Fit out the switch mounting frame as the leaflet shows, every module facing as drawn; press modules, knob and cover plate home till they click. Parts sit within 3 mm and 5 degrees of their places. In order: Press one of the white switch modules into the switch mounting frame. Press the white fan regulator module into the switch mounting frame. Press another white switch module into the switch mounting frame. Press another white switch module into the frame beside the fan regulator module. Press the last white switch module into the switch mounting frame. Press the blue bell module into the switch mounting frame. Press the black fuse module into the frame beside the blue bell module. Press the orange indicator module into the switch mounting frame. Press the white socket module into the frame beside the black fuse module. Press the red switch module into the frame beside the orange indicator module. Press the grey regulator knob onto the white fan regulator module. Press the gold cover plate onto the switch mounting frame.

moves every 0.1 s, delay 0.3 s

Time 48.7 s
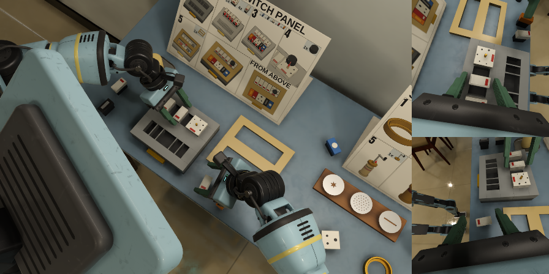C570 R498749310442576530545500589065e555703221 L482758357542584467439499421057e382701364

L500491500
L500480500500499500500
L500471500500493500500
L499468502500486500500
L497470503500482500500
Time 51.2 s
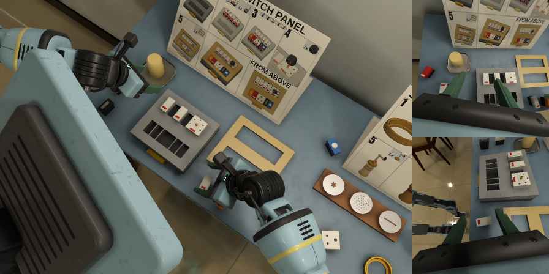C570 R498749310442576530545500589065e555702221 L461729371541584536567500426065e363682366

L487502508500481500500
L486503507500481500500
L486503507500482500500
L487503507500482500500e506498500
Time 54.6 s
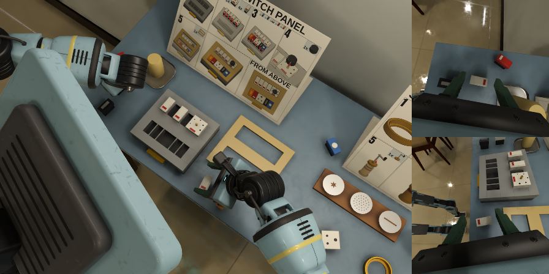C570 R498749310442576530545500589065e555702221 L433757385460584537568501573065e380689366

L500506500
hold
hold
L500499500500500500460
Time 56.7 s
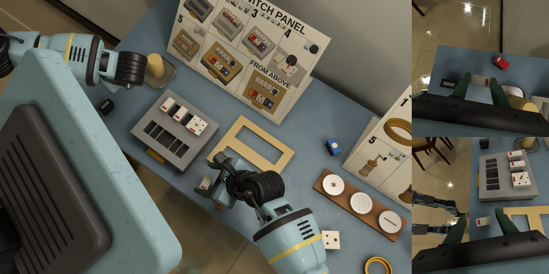C570 R498749310442576530545500589065e555702221 L433752385460584537569501572044e380688366

L507491497500519500500
L509493497500519499500
L510494496500518499500
L510494495500518500500
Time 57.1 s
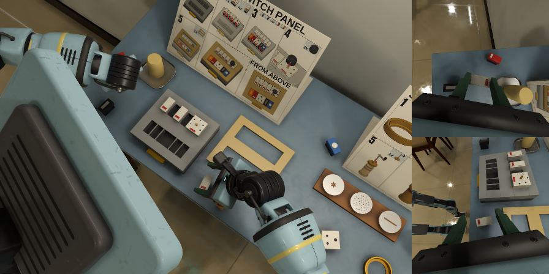C570 R498749310442576530545500589065e555702221 L435747384470584546584501554044e377684367

L511495495500519500500
L512496494500519500500e495493500
L513496494501519500500e496493500
L513496494501519500500e496495500
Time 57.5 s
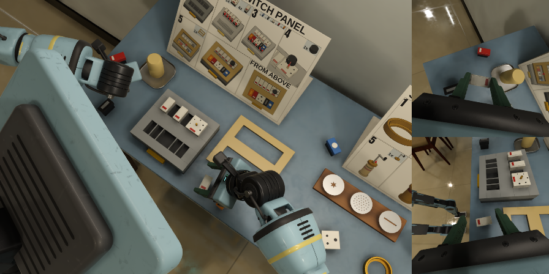C570 R498749310442576530545500589065e555702221 L439744382485584552596500528044e374682367

L513498493500518500500
L514497493500518499500
L515496493500519499500
L514497493500519500500
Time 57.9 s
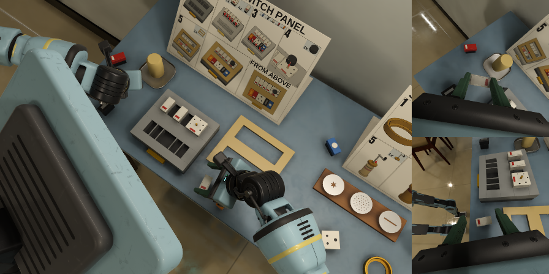C570 R498749310442576530545500589065e555702221 L445743379500584555600501499044e372680367

L514498492500518500500
L515498492500518500500
L515498492500519500500e497495500
L515498491500519500500
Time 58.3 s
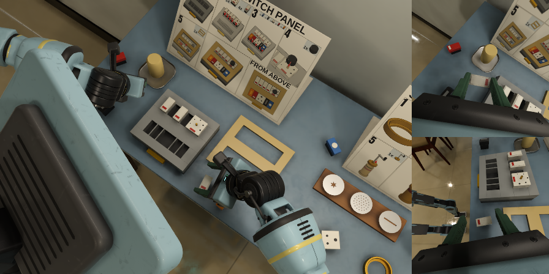C570 R498749310442576530545500589065e555702221 L451742376516584552596500471044e370679367

L515498491500519499500
L515497492500519499500
L515498492500518500500
L515498491500518500500
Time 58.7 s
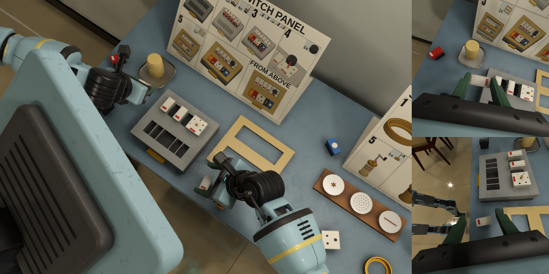C570 R498749310442576530545500589065e555703221 L458741372530584546583500445044e369678367

L516498491500519500500e500496500
L515498491500519500500e501495500
L514498491500519500500e501497500
L514499491500518500500e502498500
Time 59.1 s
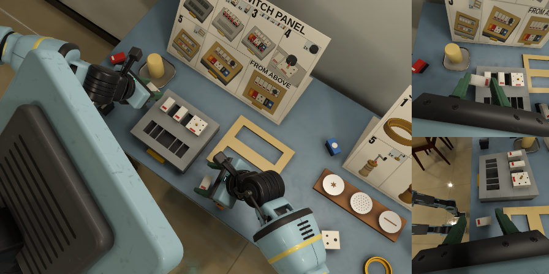C570 R498749310442576530545500589065e555703221 L465740368542584535564500424044e368678367

L514498491500518499500e503498500
L514500491500519499500e504499500
L513500492500519500500e506499500
L513498492500518500500e506499500
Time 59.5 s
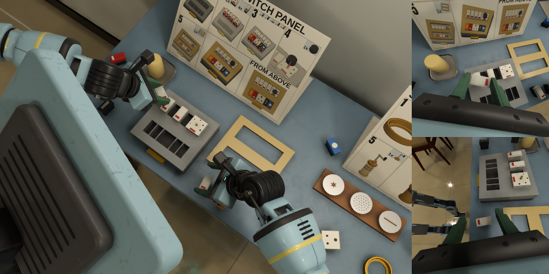C570 R498748310442576530545500589065e555702221 L471739364550584522540500408044e369676367

L512500492500518500500e508500500
L512500492500519500500
L511501492500519500500
L511501493500519500500
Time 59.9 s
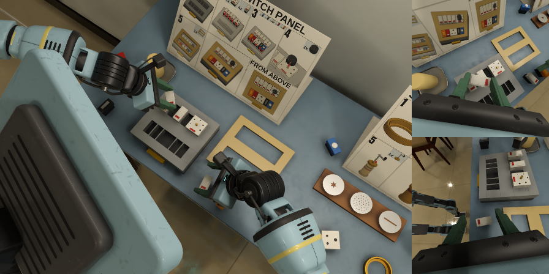C570 R498749310442576530545500589065e555702221 L477739360554584507513500401044e372676367

L510502493500519500500
L509503493500519499500
L507504494500519499500
L507505495501519500500
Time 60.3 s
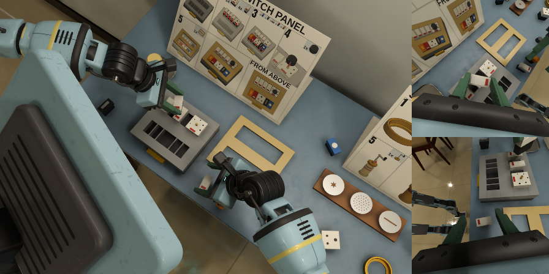C570 R498749310442576530545500589065e555702221 L482740357554584491484500401044e376677367

L506508495501518500500
L504509495500518500500
L502508498500515500500
L501506499500511500500
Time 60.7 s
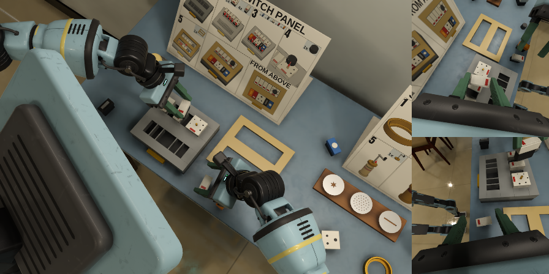C570 R498749310442576530545500589065e555702221 L485742354549584476456500410044e381682366

L500505499500506500500
L500503500
L500502500
L500501500
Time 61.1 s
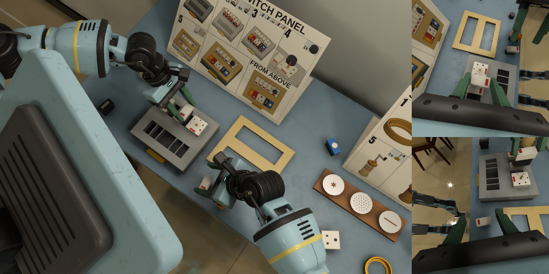C570 R498749310442576530545500589065e555702221 L486745353543584466439499421044e386687365

hold
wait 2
L500506500501500501500
L500511501502500501500
L501513501
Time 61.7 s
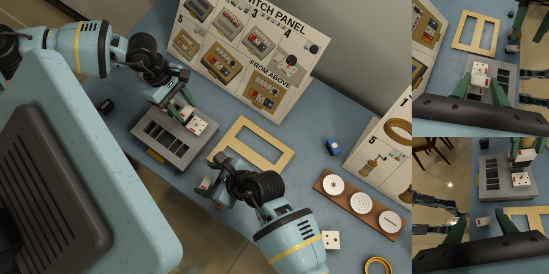C570 R498749310442576530545500589065e555702221 L486746353543584466439500421044e386688365

L500513500
L500511500
L500508501
L500506500
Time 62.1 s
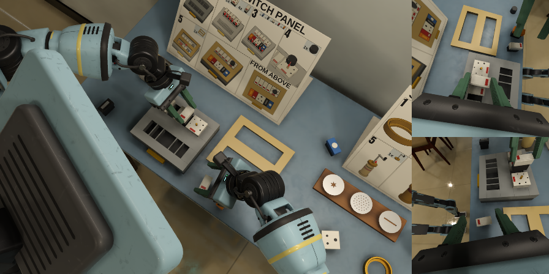C570 R498749310442576530545500589065e555702221 L486750353542585467438500421044e387689365

L500505500
L500505500
L500505500e502498500
L500503500e502497500
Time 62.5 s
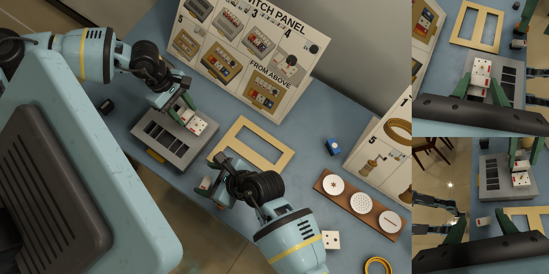C570 R498749310442576530545500589065e555702221 L486754353542584467439500421044e387692365

Le502500500
hold
hold
L500505500
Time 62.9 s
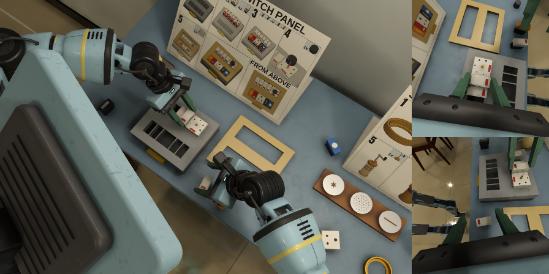C570 R498749310442576530545500589065e555702221 L486755353542584467439500421044e387691365

L500509500
L500511500
L500510500
L500512500
L500514500
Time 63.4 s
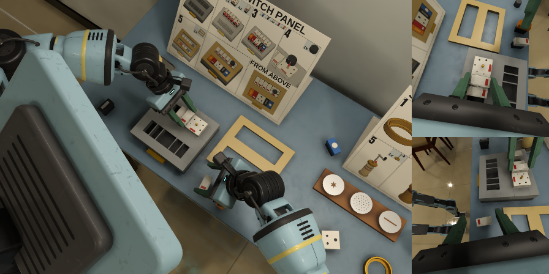C570 R498749310442576530545500589065e555702221 L486756353543584467439500421044e388692365

L500513500
L500513500
L500513500501500501500
hold
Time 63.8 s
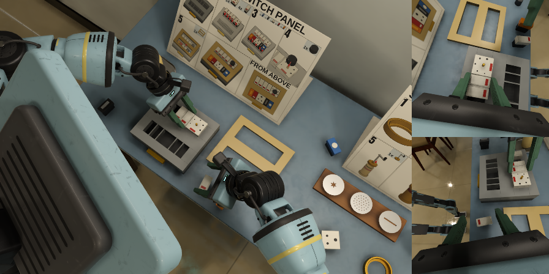C570 R498749310442576530545500589065e555702221 L486758353543584467439500421044e388693364

hold
L500506500
L500501500
L500499500
hold
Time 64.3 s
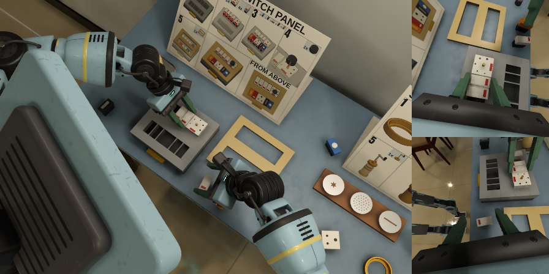C570 R497749310442576530545500589065e555702221 L486758353543584467439500421044e388694364

hold
hold
L500499500500500500514
L500499500500500500513
hold
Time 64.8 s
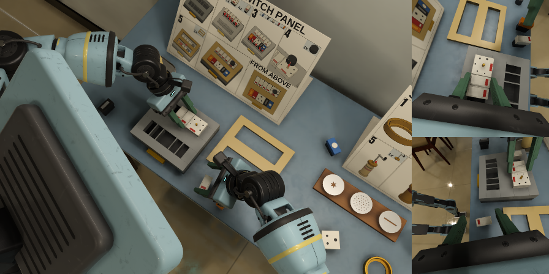C570 R498749310442576530545500589065e555702221 L486758353542585467439500421044e388693364

hold
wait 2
R500514500
R500527501500499501500
R500529501
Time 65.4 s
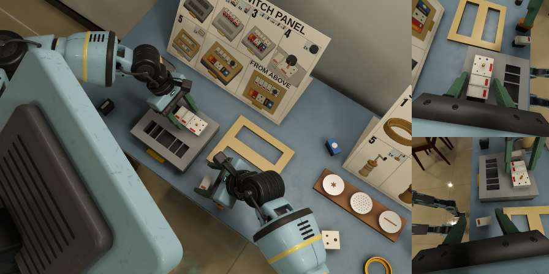C570 R498749310442576530545500589065e555702221 L486758353542585467439500421057e388693364

R501522500
R500516499
R500511500
hold
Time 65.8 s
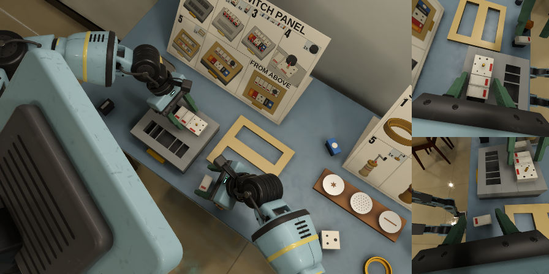C570 R498759310441575529544501590065e554708222 L486758353542585467439500421057e388693364

R500501500
R500500500500500500460
R500500500500500500460
R500500500500500500460
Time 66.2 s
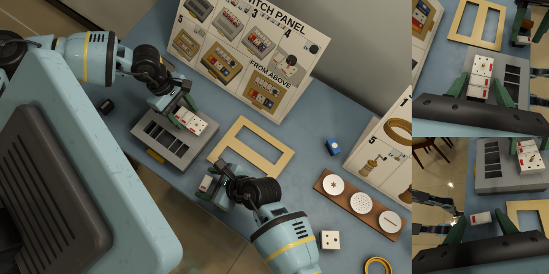C570 R498762310441575529544500590065e553709222 L486758353542585467439500421057e388693364

R500500500500500500460
R500499500500500500490
R500493500500500500490
R500485500500500500490
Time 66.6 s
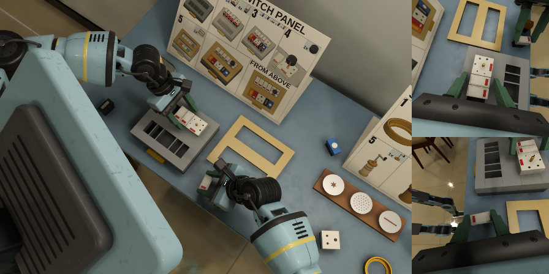C570 R498762310441575529544500590044e553709222 L486758353542585467439500421057e388693364

R500476500
R500471500
R500481500
R500494500
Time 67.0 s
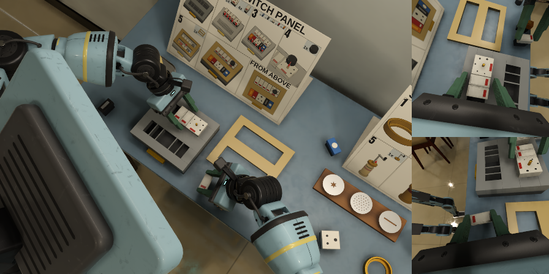C570 R498759310441575529544500590044e554708222 L486758353542585467439500421057e388693364

hold
hold
L500491500
R500498501 L499481499
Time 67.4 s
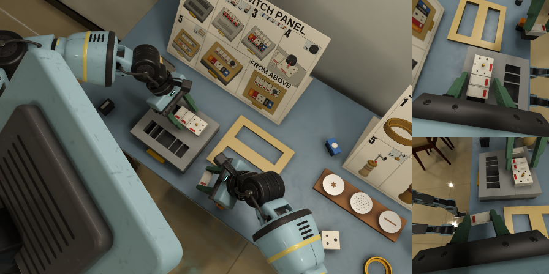C570 R498751310441575529544500590044e555704222 L486758353542585467439500421057e388693364

R498488505500501500500 L493471493499499499500
R495479512500502500500e501489511 L485468486498498497500
R489479525500503499500 L476472480498497496500
R484484536500504500500 L470481474497497497500
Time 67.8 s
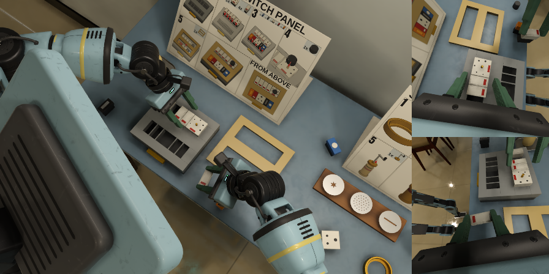C570 R498749311441575530545500589044e555704222 L485750352543584467439500421057e385689365

R481488542500505500500 L467487472497498497500e461491501
R481491543501505500500 L467489471497498497500e462490499
R482493543501504500500 L467489470497498497500e462494497
R482494543501504500500 L467491470498498497500e463497495
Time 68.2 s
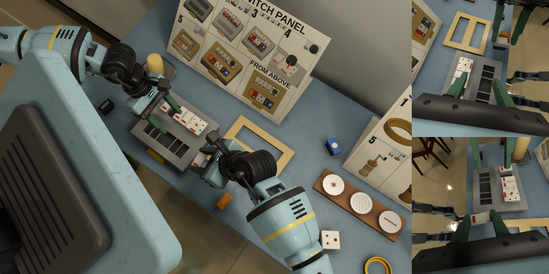C570 R492742323442575532549501587044e553701232 L474741343548581466442500418057e374685367

R481496544500504499500 L467496470497497496500e463499493
R481497544500504499500 L469501473497497496500e466504491
R481501543501504500500 L478511481498498497500e476508493
R483506540501505500500 L488517490498498498500
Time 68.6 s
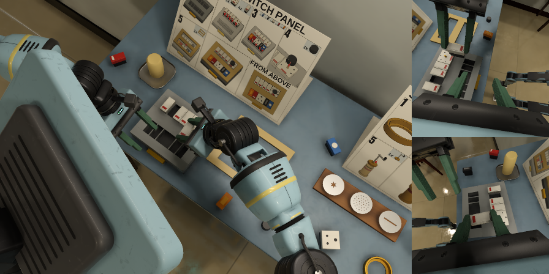C570 R484739342444575536554500584044e547701250 L459737330554577466446501416057e357682365

R489514528500504500500 L495513496
R494516515501503500500
R498512506501502500500 L501500499
R500506502
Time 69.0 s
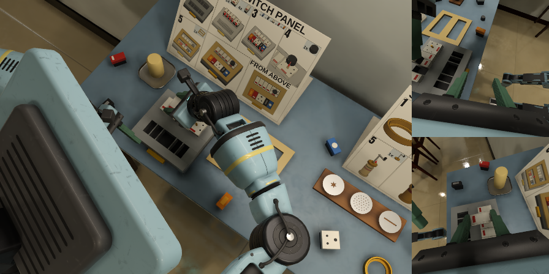C570 R476741361447575539560500580044e533700268 L451742323558573465449500414057e346685362

L500500500
hold
hold
hold
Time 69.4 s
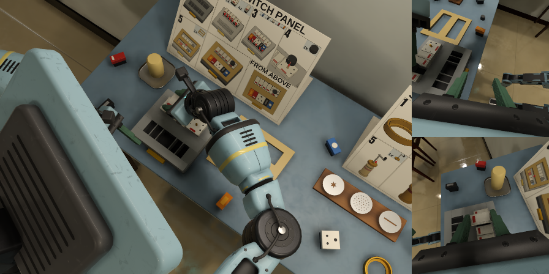C570 R476745363448575541561500579044e531702269 L451742323558574465449500414057e346685362

hold
R500505499
R499510499499499499500
R499513499
R499512500
R501510500
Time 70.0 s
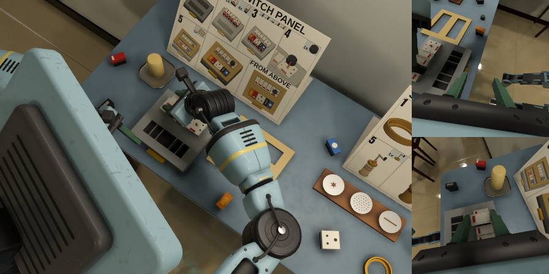C570 R476746363448575540561500579044e531703269 L451742323558574465449500414057e346685362

R501508500
R500506500
R499505500
R500505500
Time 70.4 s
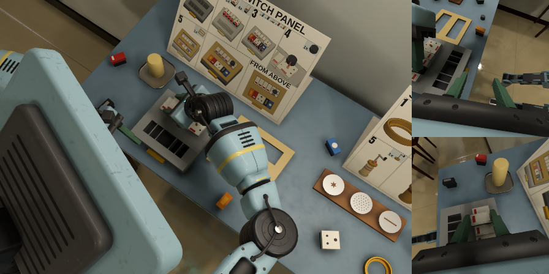C570 R476751363448576539560500580044e530705269 L451742323558574465449500414057e346685362

R500505500
R500503500
hold
hold
